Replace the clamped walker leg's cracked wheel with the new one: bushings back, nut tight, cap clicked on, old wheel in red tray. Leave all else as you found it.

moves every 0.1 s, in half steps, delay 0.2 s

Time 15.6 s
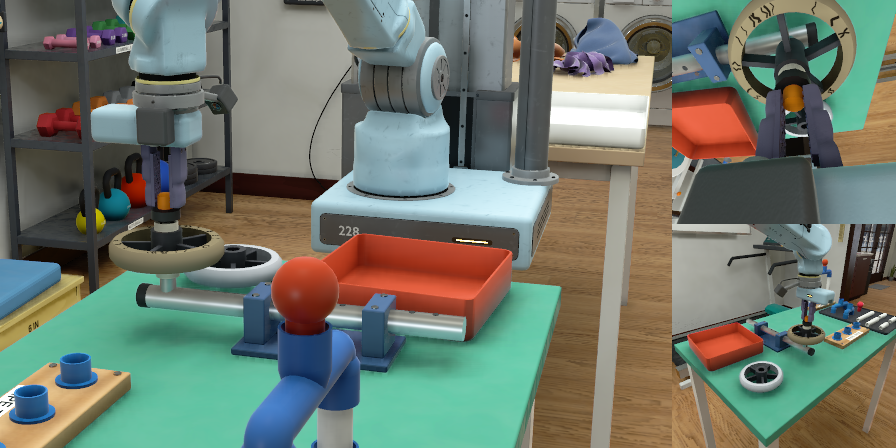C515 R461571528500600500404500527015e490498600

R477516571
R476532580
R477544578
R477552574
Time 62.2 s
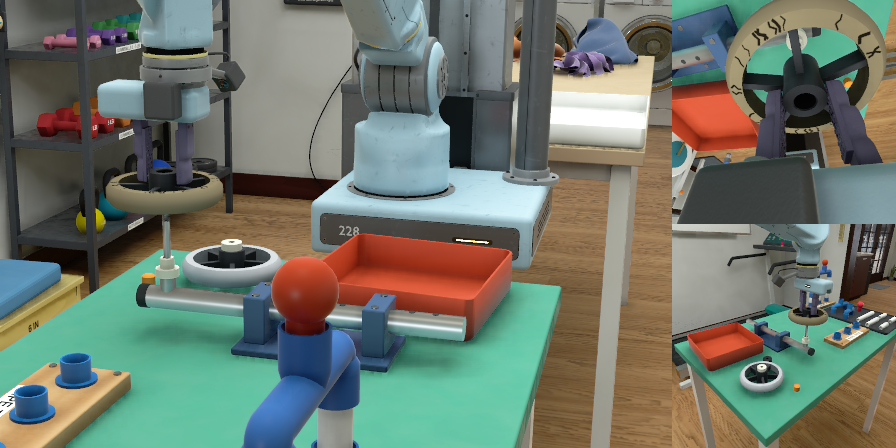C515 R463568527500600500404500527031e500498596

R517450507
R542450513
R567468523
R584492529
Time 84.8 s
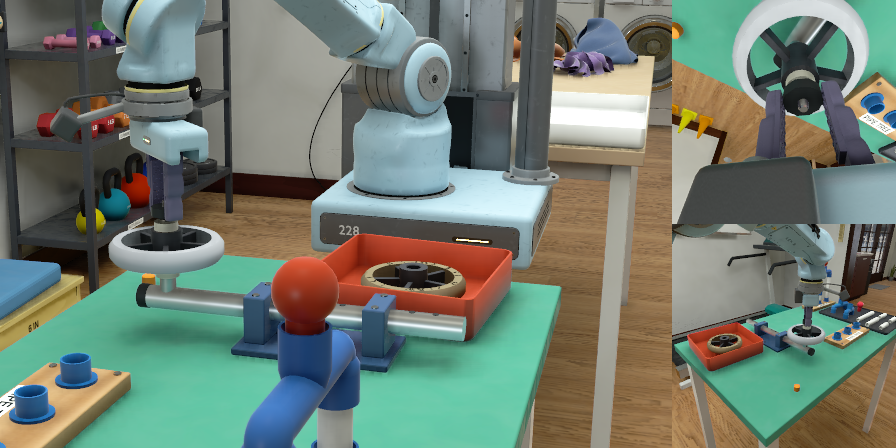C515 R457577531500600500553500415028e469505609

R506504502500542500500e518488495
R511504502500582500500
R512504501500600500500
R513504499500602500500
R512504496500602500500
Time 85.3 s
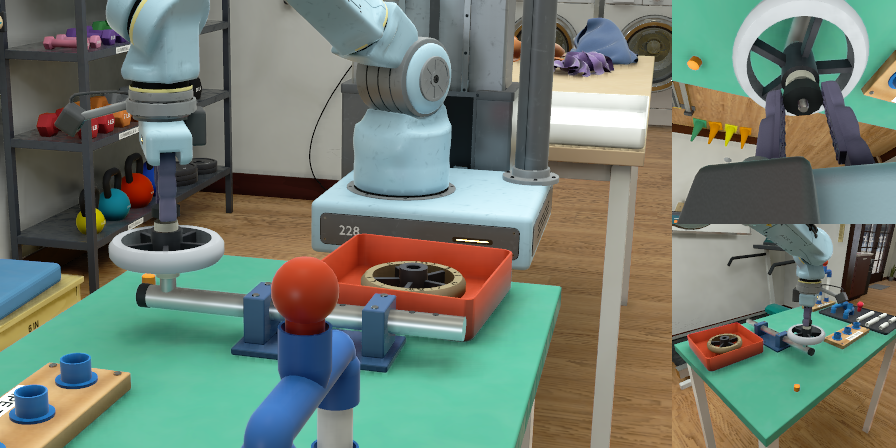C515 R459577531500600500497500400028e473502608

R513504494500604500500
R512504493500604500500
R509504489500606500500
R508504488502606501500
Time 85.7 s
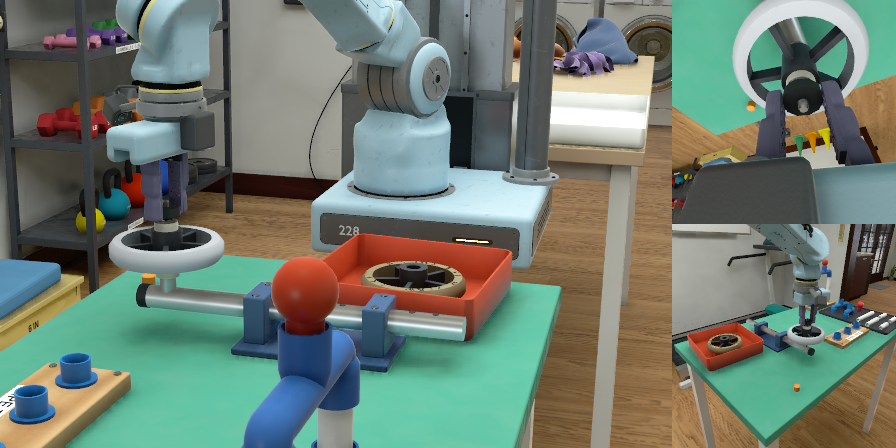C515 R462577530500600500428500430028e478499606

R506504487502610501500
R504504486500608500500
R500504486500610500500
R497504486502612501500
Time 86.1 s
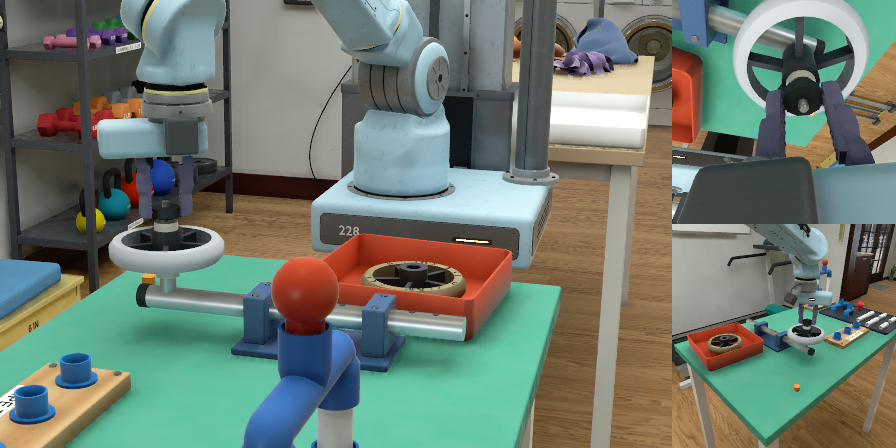C515 R463577527500600500400500504028e484500602

R494504487500614500500
R493504488500614500500
R492504490502612501500e514512483
R488504492500614500500e513512484
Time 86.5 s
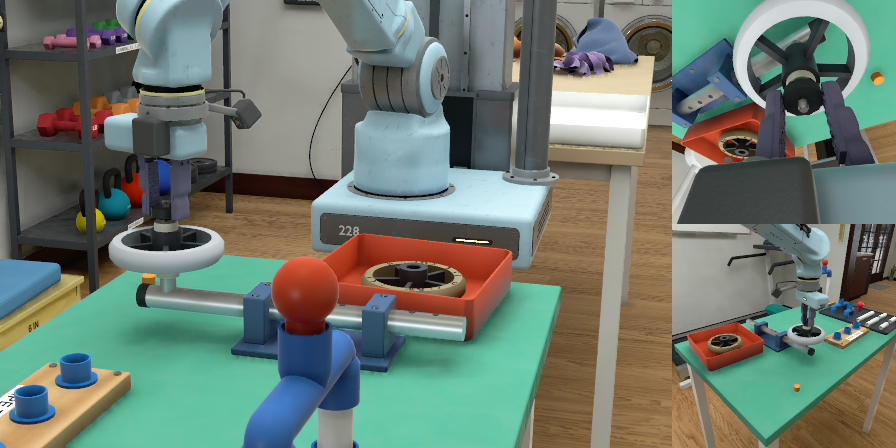C515 R461577525500600500437500578028e490501598

R489504495500614500500e518512483
R487504498502614501500e518512483
R487504501500616500500
R488504504500614500500
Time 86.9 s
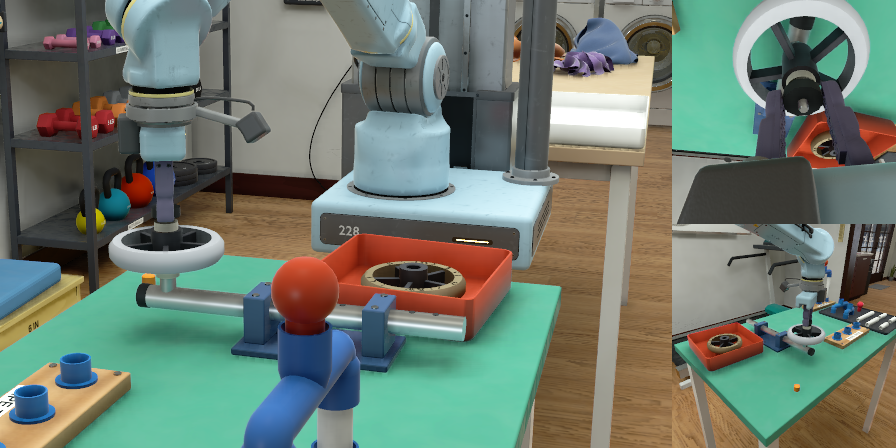C515 R459577524500600500506500600028e493504595

R489504505500612500500
R492504509500614500500
R493504510500614500500
R497504512500612500500
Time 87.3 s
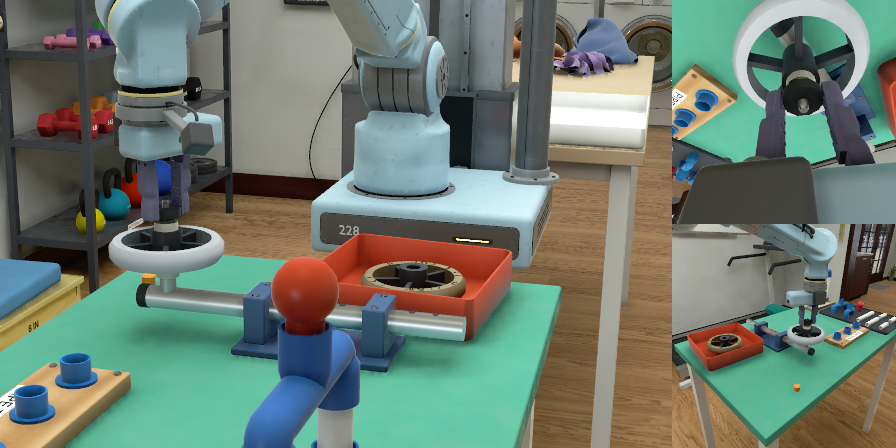C515 R456577525500600500579500561028e497504592

R499504512500614500500
R501504513502614501500
R504504512502608501500
R504504508500576500500
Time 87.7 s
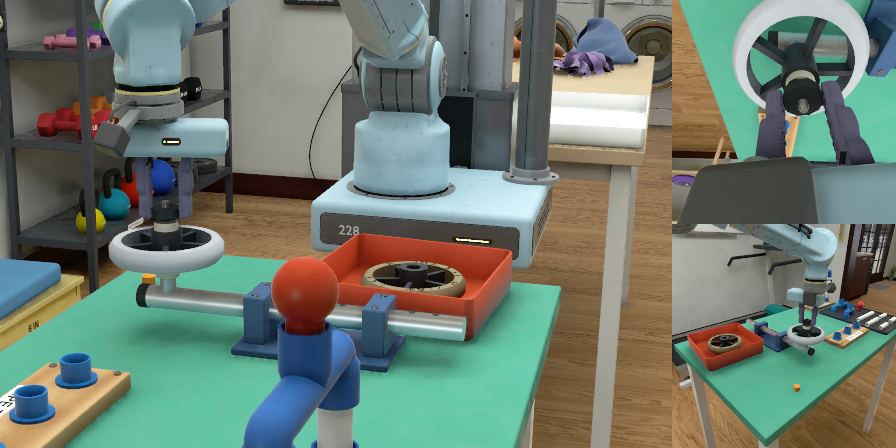C515 R456577528500600500596500471028e503505590

R503504502500532500500
hold
hold
R497502501502500501511
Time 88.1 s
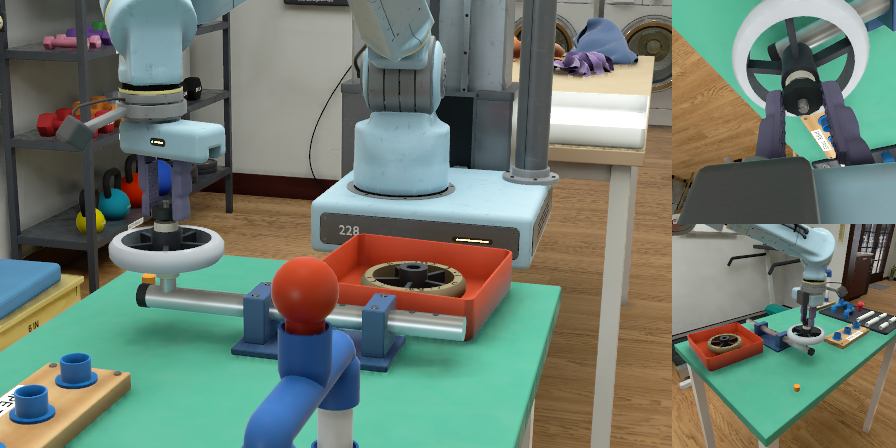C515 R456577529500600500586499450028e506505589

R494500501502492501500
R492500494500452500500
R492500487500410500500
R494500484500388500500
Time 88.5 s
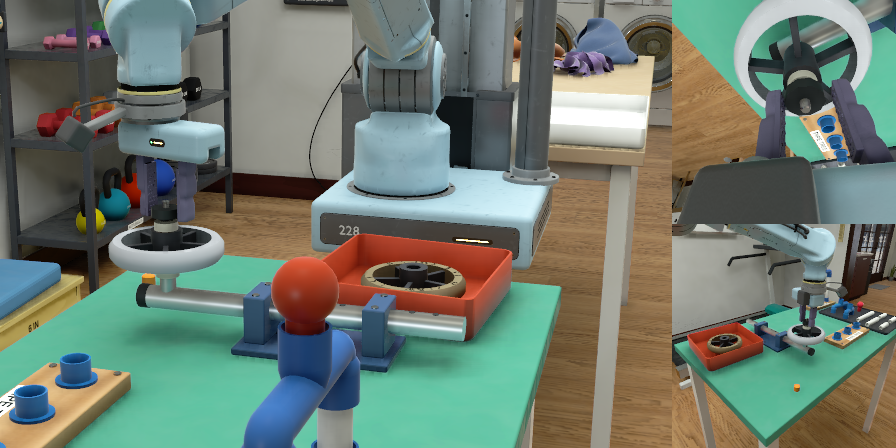C515 R456577529500600500593500463039e505505590

R499500483500384500500
R505500482500386500500
R509500482501386498500
R513500487501388498500
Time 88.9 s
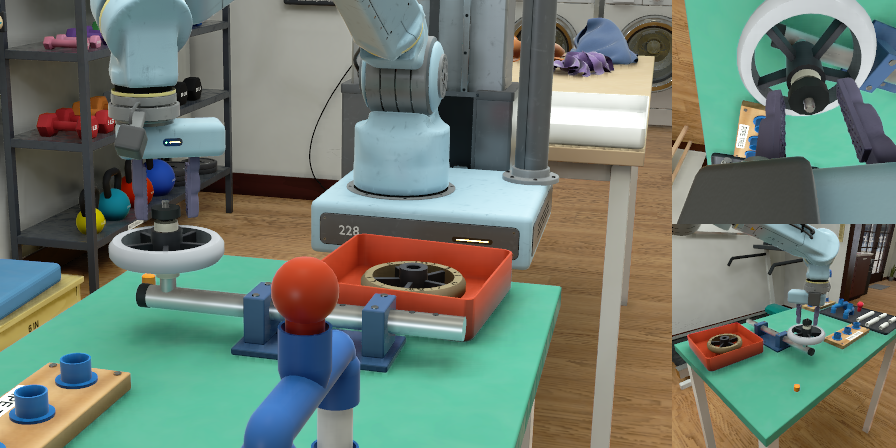C515 R456577525500600500583500555039e498505591

R514500490500384500500
R517500492500386500500
R518500495500386500500e478492514
R519500501500386500500
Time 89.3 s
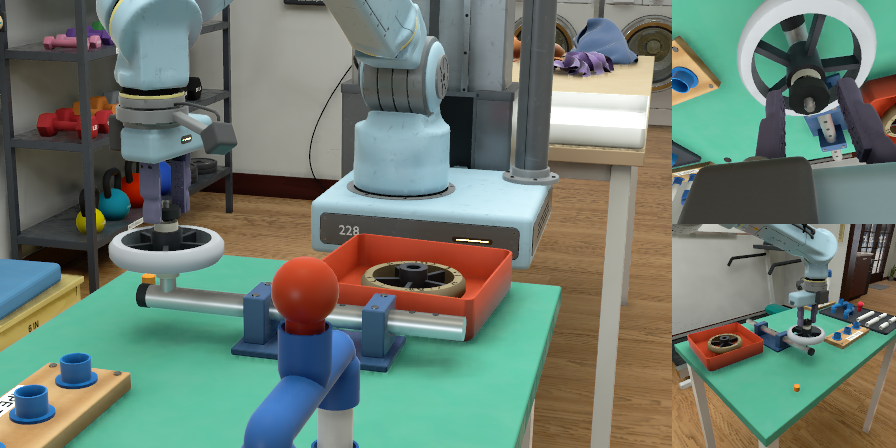C515 R459577523500600500511500599039e494505593

R518498505500386500500
R516500508501384498500
R514500512501384498500
R512500515500386500500
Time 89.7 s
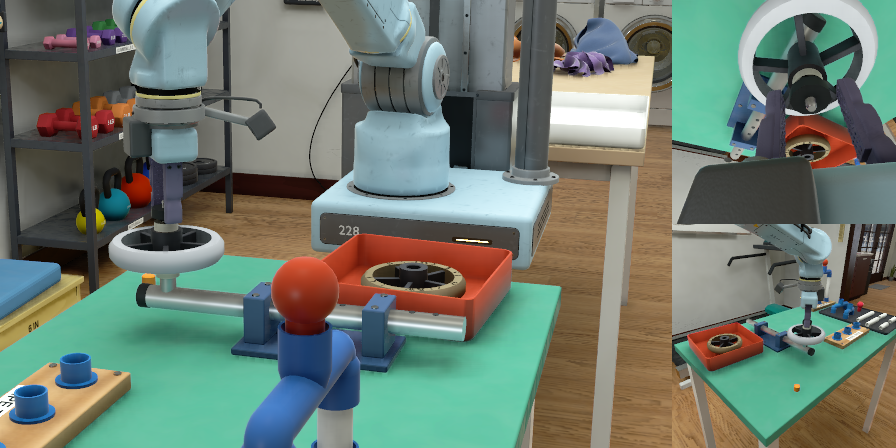C515 R462577524500600500431500573039e490503597

R509500516500386500500
R503500517500388500500
R501500517500392500500
R498498518500392500500
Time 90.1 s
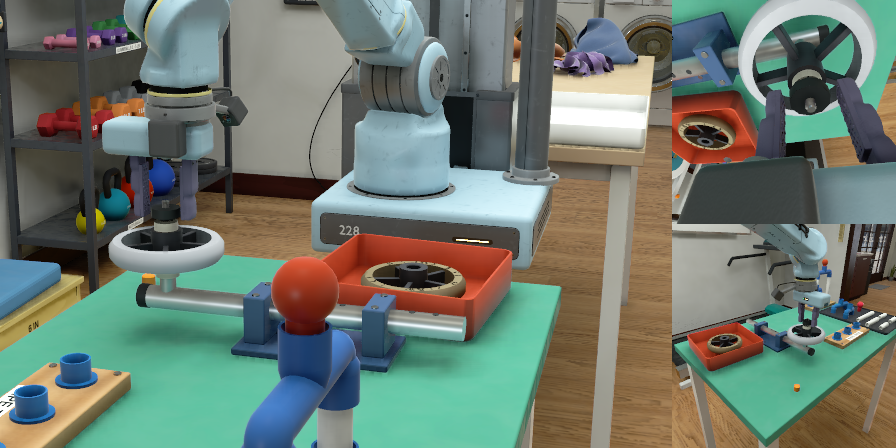C515 R464577527500600500400500495039e485500601

R493500517500392500500
R490502515500394500500
R488500511500394500500
R487500508501398498500
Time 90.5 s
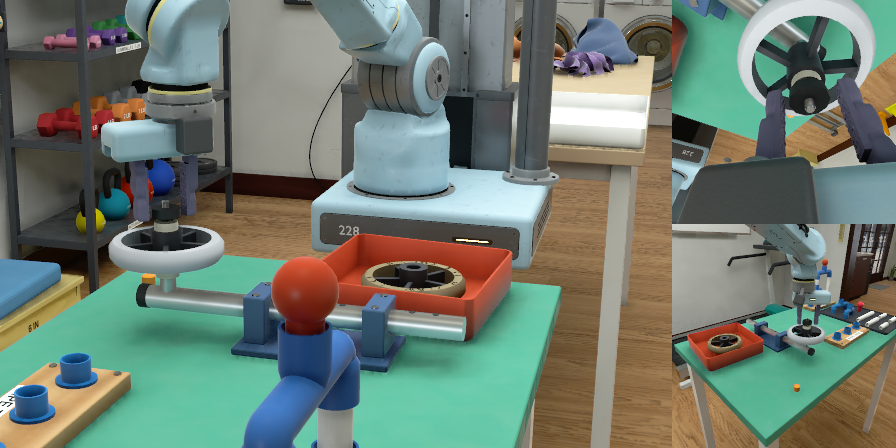C515 R462577531500600500428500431039e480498606

R486500507501400498500
R483500503500400500500e467514514
R483500501500400500500
R485500497500408500461
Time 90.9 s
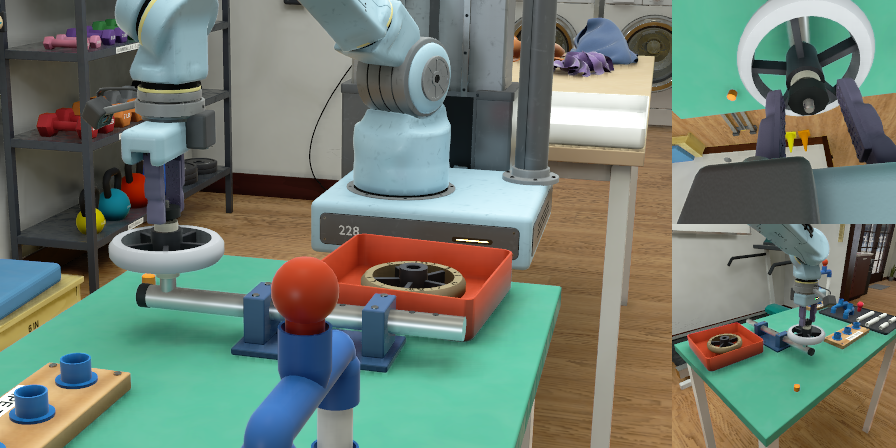C515 R459577532500600500497500400039e474500608

R494500494500444500500
R500500493500488500500
R507502497500538500500
R510502499500580500500
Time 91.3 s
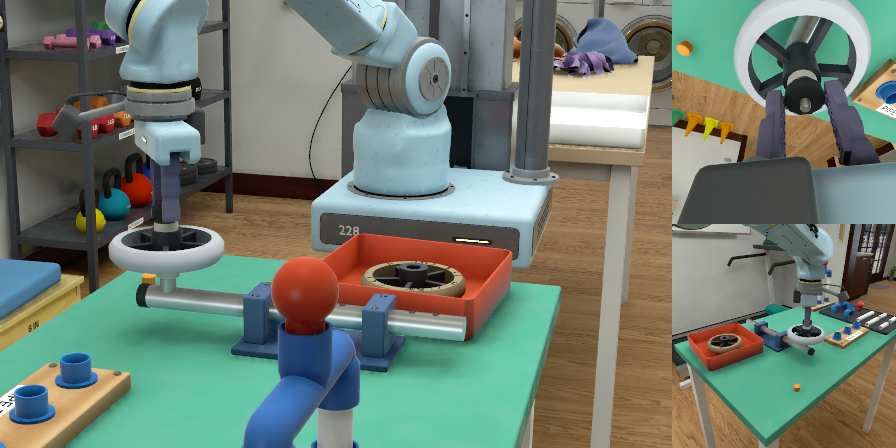C515 R458577531500600500538500408029e471503608

R513502499500600500500
R512502496500602500500
R513502494500604500500
R512502493500604500500
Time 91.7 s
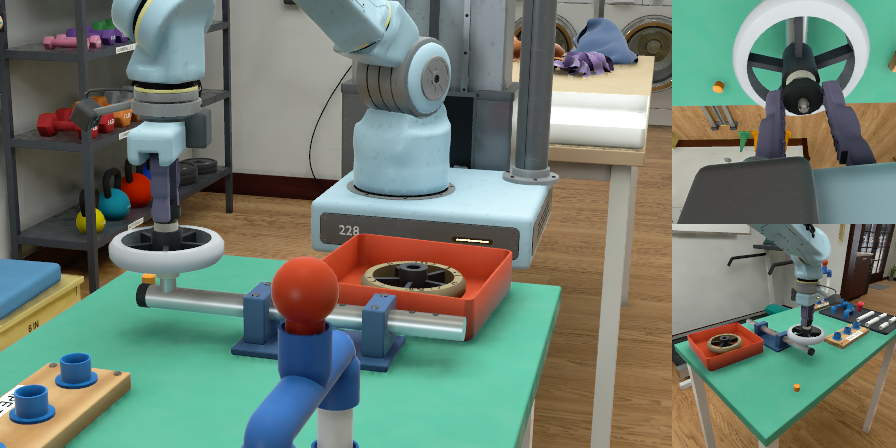C515 R460577531500600500464500407029e475500607

R509502489500604500500
R508502488500608500500
R506502487500610500500
R504502486499610502500e520504484
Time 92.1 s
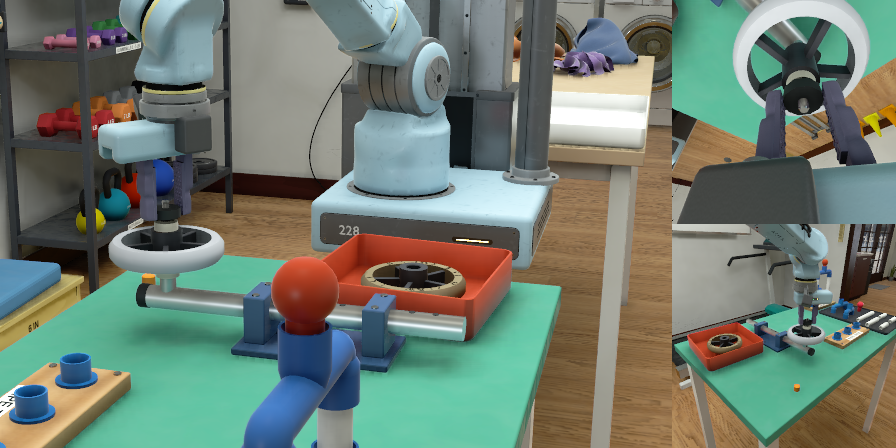C515 R462577529500600500413500451029e481499604

R502502487499610502500
R497502486500610500500
R496502488500608500500
R493502488502612501500
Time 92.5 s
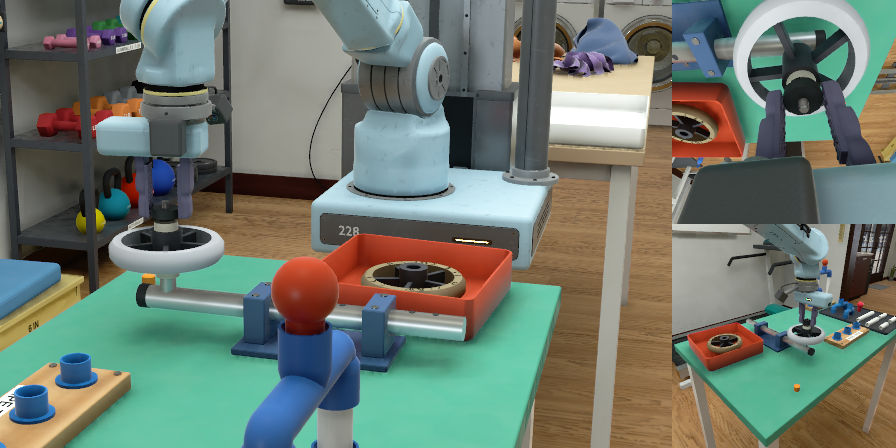C515 R462577526500600500409500541029e486501600

R491502489502616501500
R488502492501614503500
R489502495502616501500
R487502498502616501500
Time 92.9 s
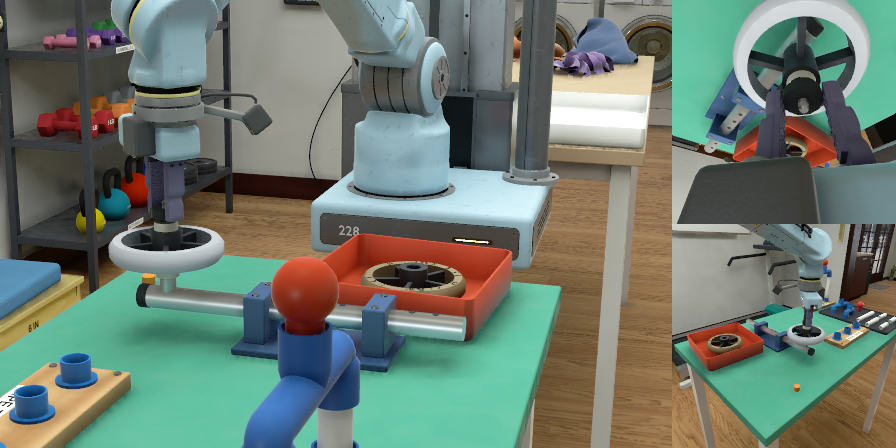C515 R460577524500600500472500596029e491503596

R487502501502614501500
R488502504500614500500
R489502505502616501500
R492502509502616501500
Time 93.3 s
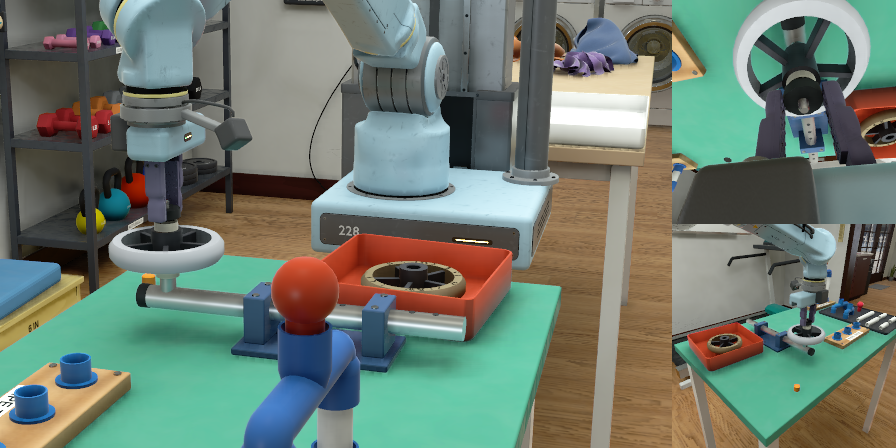C515 R458577524500600500546500589029e495504593

R493502510500614500500
R497502512500614500500
R499502512500616500500e523498494
R502502511500616500500
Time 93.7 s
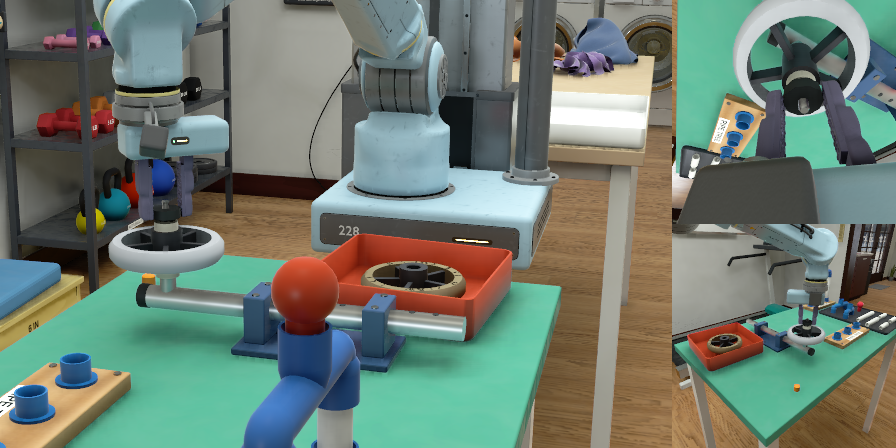C515 R456577527500600500597500522029e500505591

R505502511499608502500
R506502506499570502500
R502502501500528500500
hold
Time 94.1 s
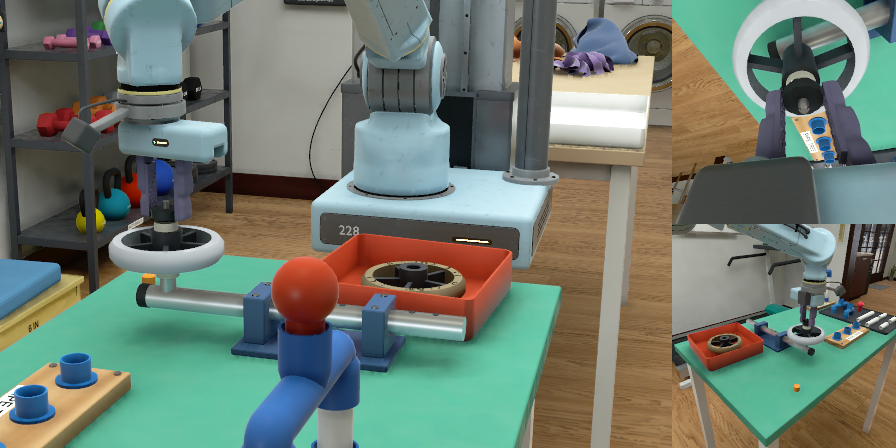C515 R456577529500600500586500450029e506504590

hold
R498500499500498500511
R496500499500490500500
R492502494500450500500
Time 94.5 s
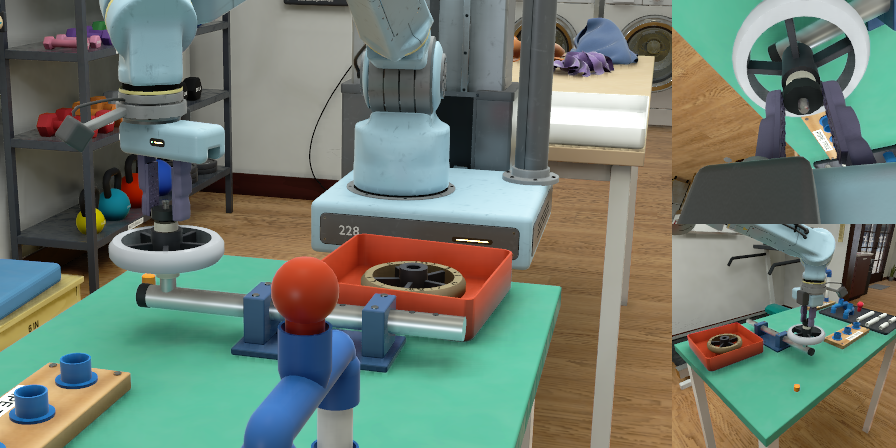C515 R456577529500600500586500449029e506505590

R491502489500408500500
R494500484500388500500
R501500481500386500500
R505500482500386500500
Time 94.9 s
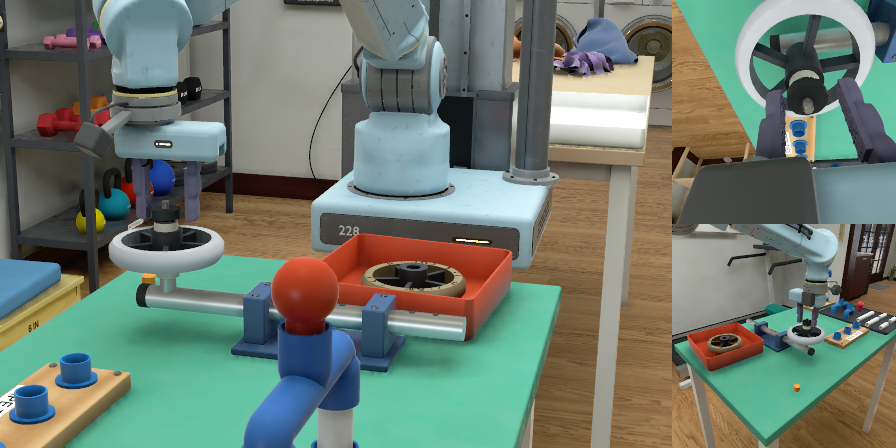C515 R455577526500600500599500515040e500505591

R508500484500384500500
R511500488500386500500
R514500490501386498500
R517500492501386498500
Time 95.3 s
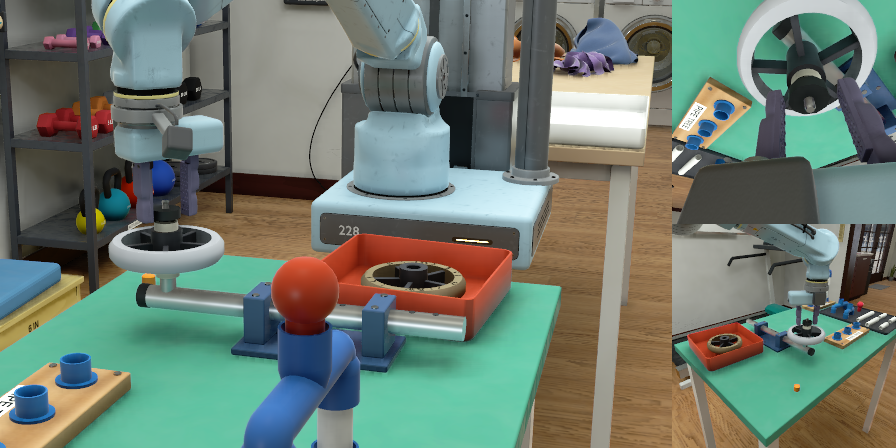C515 R457577523500600500552500585040e495505592

R519500496500386500500
R519500501500386500500
R517500504500386500500
R516502508500386500500
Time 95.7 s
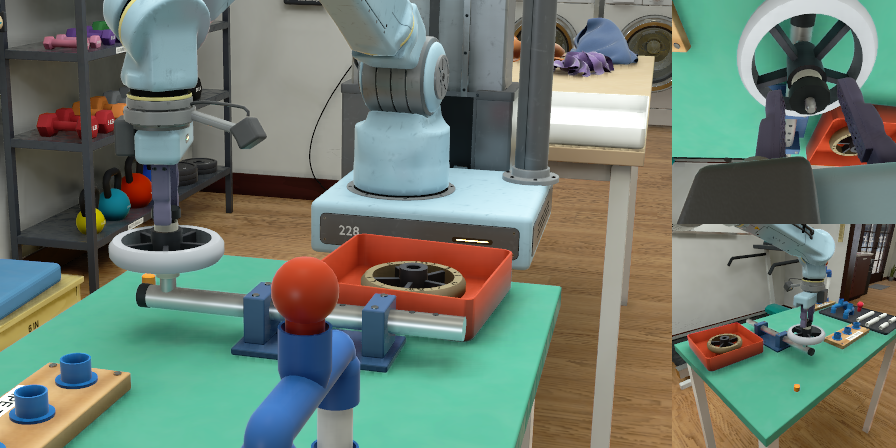C515 R461577523500600500469500595040e492504594

R516500513500386500500
R512498515500386500500e474486524
R507500514500386500500
R503500517500388500500
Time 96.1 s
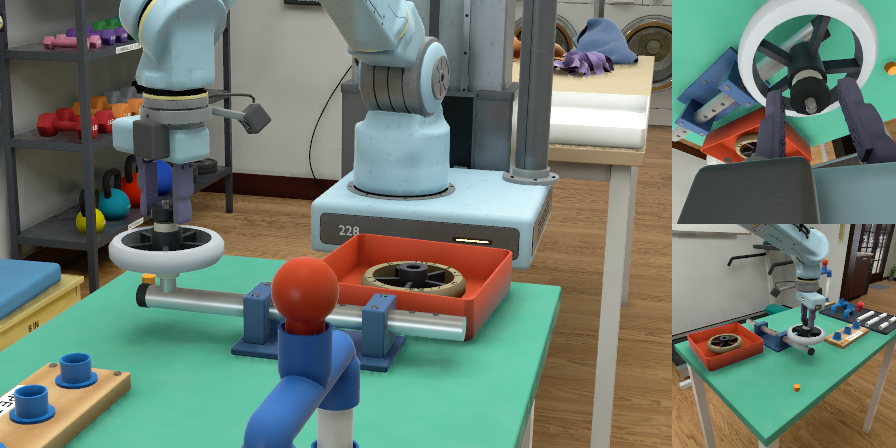C515 R463577525500600500412500547040e488501599

R502500518500390500500
R498498518500392500500
R493500517500390500500
R490500515500394500500
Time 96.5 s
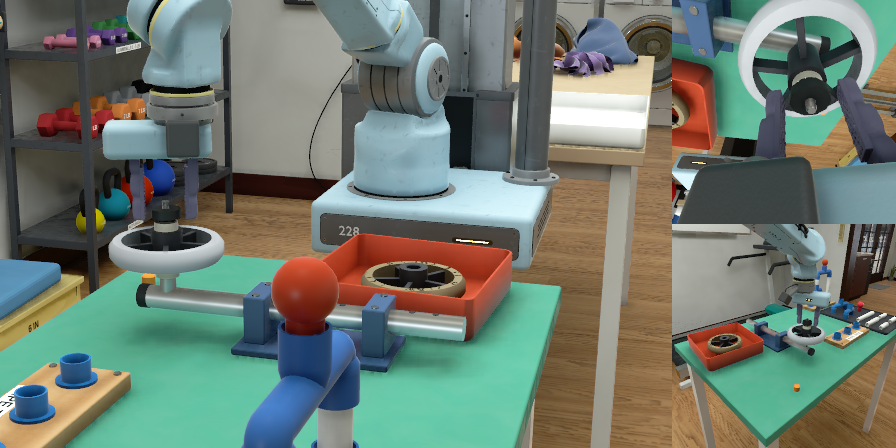C515 R464577529500600500406500465040e482499604

R487500513500394500500
R487502508501398498500
R485500504501398498500
R483500503500400500500
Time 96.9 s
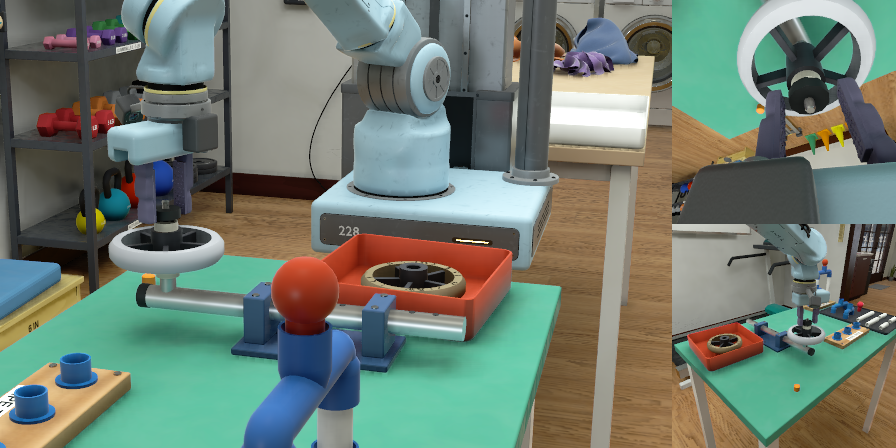C515 R461577532500600500460500408040e476499607

R484500502500400500500
R485500497500408500460
R493500493500442500500
R500500493500488500500
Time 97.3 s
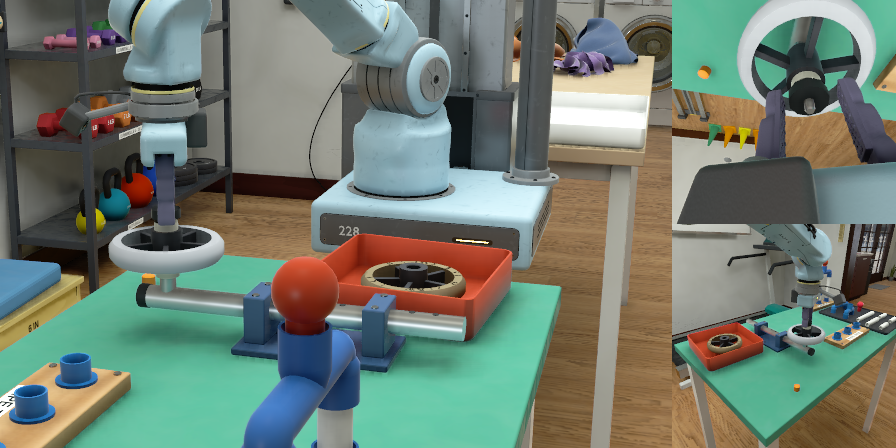C515 R457577532500600500537500407035e472502609

R508502496500538500500e517492492
R510502499500580500500
R513502499500600500500
R512502496500606500500
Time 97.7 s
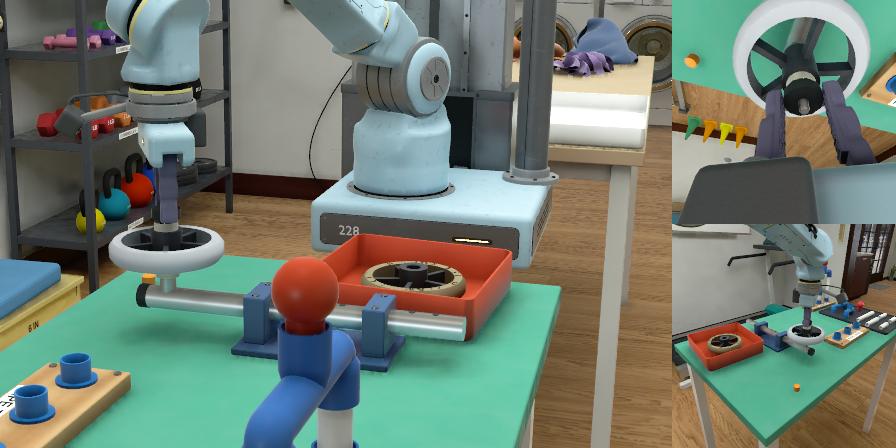C515 R459577531500600500502500400028e474501607

R513502494500608500500
R510502492499604502500
R509502489500604500500
R508502488500608500500
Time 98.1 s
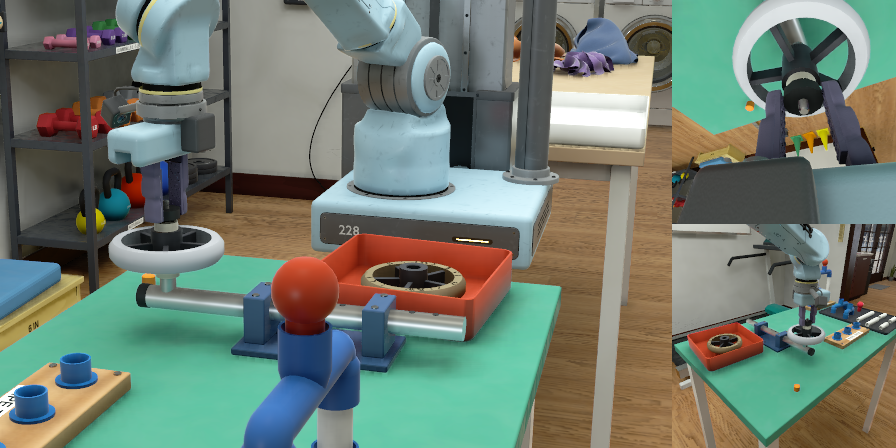C515 R461577530500600500437500423028e480499605

R506502487499612502500
R503502488500610500500
R500502486502610501500
R497502486502610501500
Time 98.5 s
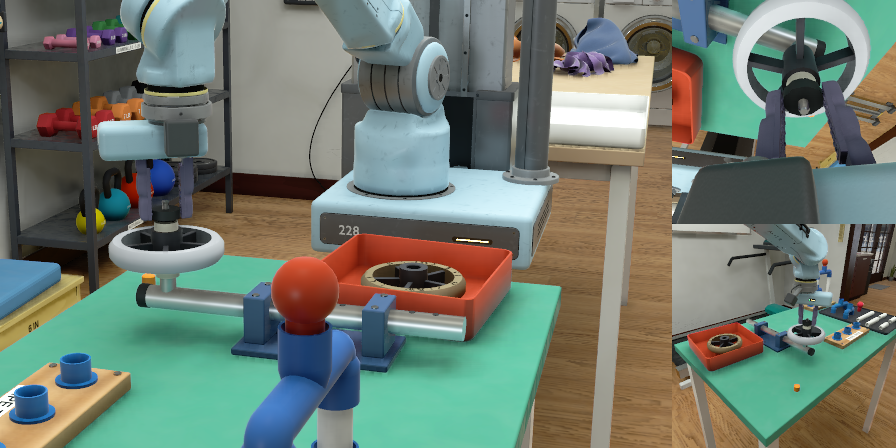C515 R463577528501600500400501494028e486499601

R496502488499608502500
R493502488502608501500
R491502492502612501500
R490502493501610503500
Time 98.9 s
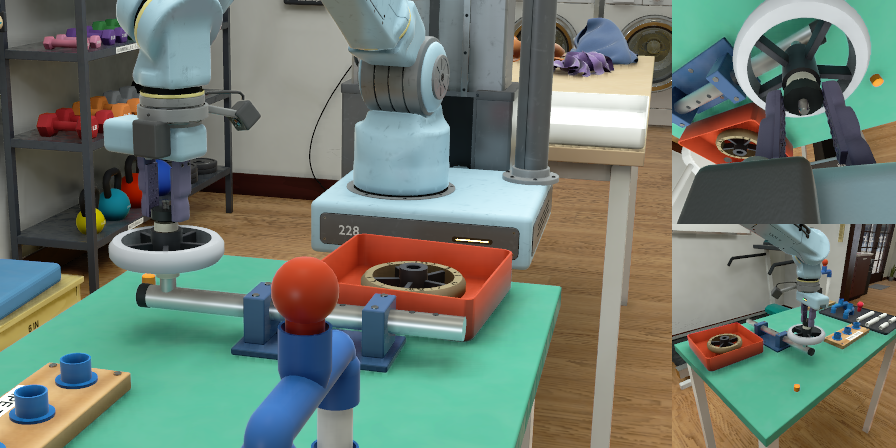C515 R461577525501600500436501577028e491502596

R489502495502612501500
R489502498502610501500
R490502501502598501500
R492502502502578501500
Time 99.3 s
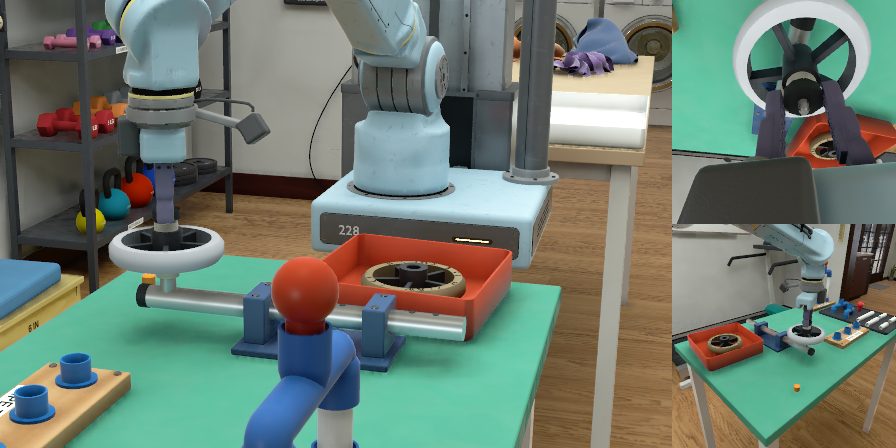C515 R459577524500600500504500600028e496504593

R494502501500566500500e505504496
R496502502500564500500
R496502502500562500500
R496502502500562500500
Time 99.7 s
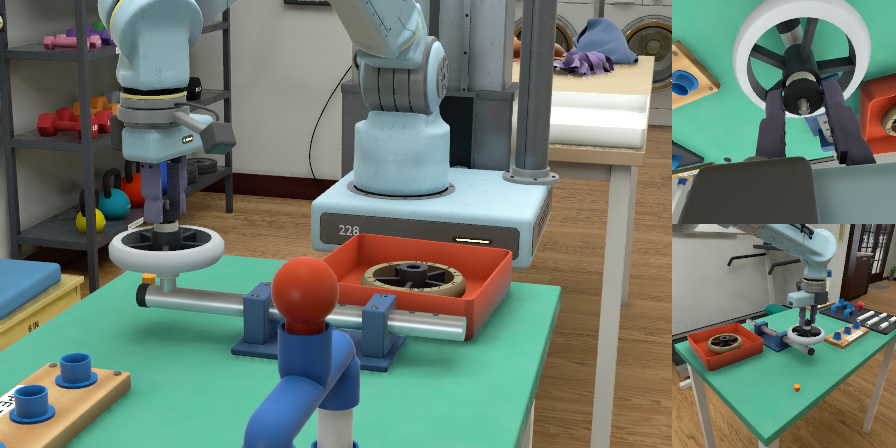C515 R457577525500600500560500580028e498505592

R497502505500562500500
R497502505500562500500
R498502506500562500500
R499502504500562500500
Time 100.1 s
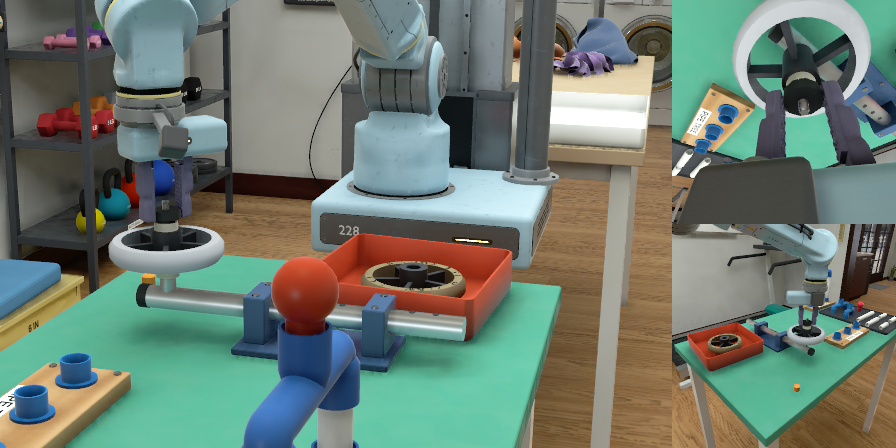C515 R456577526500600500587500549028e500505591

R499502504500562500500
R501502506500564500500
R501502506500562500500
R501502506500562500500
